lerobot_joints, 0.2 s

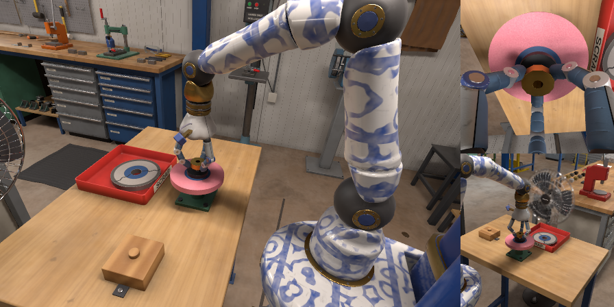R joints -4 11 -9 107 2 62 22, 460 -26 124, -1 0 -100, 88 -47 -1, 34, tips 0 -24 144, 22 13 145, -22 13 145. Torso joints 495. Base. Camera 192 469 503, 29 -80 -52, -92 -38 8
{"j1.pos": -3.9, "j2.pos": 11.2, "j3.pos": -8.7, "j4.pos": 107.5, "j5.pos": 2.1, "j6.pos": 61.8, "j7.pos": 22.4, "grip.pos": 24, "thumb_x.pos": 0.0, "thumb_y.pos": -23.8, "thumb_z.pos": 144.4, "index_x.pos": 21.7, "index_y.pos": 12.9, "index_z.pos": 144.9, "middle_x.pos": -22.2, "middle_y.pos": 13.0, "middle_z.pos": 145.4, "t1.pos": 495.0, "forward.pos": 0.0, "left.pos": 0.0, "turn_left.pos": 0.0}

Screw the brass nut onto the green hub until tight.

{"j1.pos": -6.5, "j2.pos": 11.2, "j3.pos": -11.6, "j4.pos": 107.4, "j5.pos": 2.9, "j6.pos": 61.9, "j7.pos": 48.9, "grip.pos": 14, "thumb_x.pos": 0.0, "thumb_y.pos": -0.7, "thumb_z.pos": 133.2, "index_x.pos": -8.3, "index_y.pos": -6.1, "index_z.pos": 125.8, "middle_x.pos": 8.3, "middle_y.pos": -6.3, "middle_z.pos": 124.9, "t1.pos": 495.1, "forward.pos": -0.1, "left.pos": 0.2, "turn_left.pos": 0.0}
